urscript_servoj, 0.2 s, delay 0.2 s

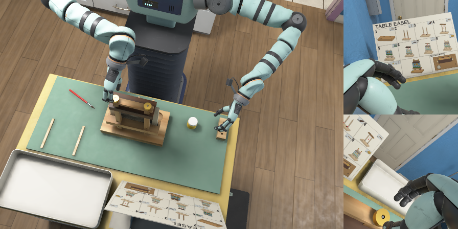R joints 109 43 -81 93 106 -105 121, 542 -56 355, 0 0 -100, 97 -25 0, 35, tips 12 16 104, 20 63 106, 5 63 105. L joints 25 94 -38 114 72 -19 75, 483 338 201, 22 -58 -78, -97 -23 -11, 49, tips 12 -9 105, 20 -70 105, 6 -70 105. Torso joints 301. Base. Camera 999 161 1312, -41 -1 -91, -21 97 9
servoj([1.8998, 0.7580, -1.4054, 1.6164, 1.8569, -1.8327, 2.1057]) # right
rq_move(144) # right
set_thumb([0.012, 0.016, 0.104]) # right
set_index([0.020, 0.063, 0.106]) # right
set_middle([0.005, 0.063, 0.105]) # right
servoj([0.4287, 1.6358, -0.6620, 1.9915, 1.2612, -0.3296, 1.3003]) # left
rq_move(101) # left
set_thumb([0.012, -0.009, 0.105]) # left
set_index([0.020, -0.070, 0.105]) # left
set_middle([0.006, -0.070, 0.105]) # left
set_torso([0.301])
set_base([0.000, 0.000, 0.0000])

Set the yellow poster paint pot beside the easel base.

servoj([1.8994, 0.7577, -1.4052, 1.6154, 1.8566, -1.8323, 2.1047]) # right
set_thumb([0.012, 0.015, 0.104]) # right
servoj([0.1087, 1.3596, -0.3760, 2.1460, 0.6967, -0.6766, 1.9486]) # left
rq_move(60) # left
set_thumb([0.012, -0.003, 0.104]) # left
set_index([0.020, -0.077, 0.105]) # left
set_middle([0.006, -0.077, 0.105]) # left
set_base([0.000, 0.000, -0.0002])
